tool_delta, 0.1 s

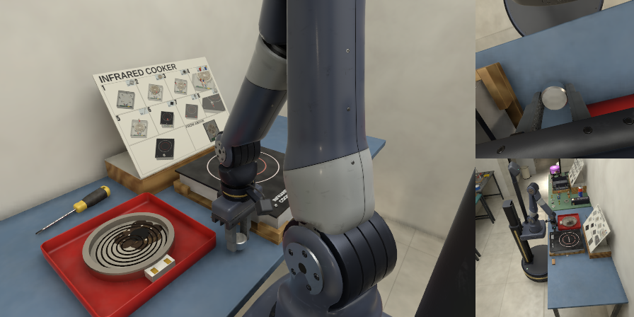R 0 452 499, 0 100 0, -63 0 -78, 35. Base. Camera 466, 0 45 89, 100 0 0

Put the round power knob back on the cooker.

R502499449500500500465
